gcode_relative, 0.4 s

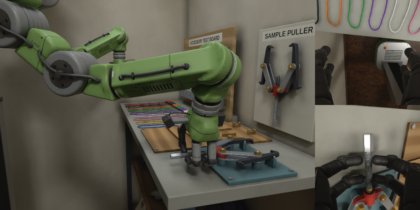R 459 -324 18, 3 41 -91, 7 91 41, 13, tips 19 -14 129, 18 15 130, -18 15 129, -18 -14 129. L 393 354 119, 0 0 -100, 0 -100 0, 126, tips 18 74 147, 18 -74 147, -18 -74 147, -18 74 147. Base. Camera 202 -838 259, 30 94 -18, 95 -31 -1

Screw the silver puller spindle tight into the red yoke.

T1 G91 G1 X-0.5 Y-7.7 Z1.3 A-46.8 B3.0 C-1.1 S13.4
T1 M100 (thumb) 0.0 -1.0 1.0
T1 M100 (index) 0.0 1.1 1.3
T1 M100 (ring) 0.0 -0.1 1.1
T2 G91 G1 X-0.3 Y1.6 Z-0.5
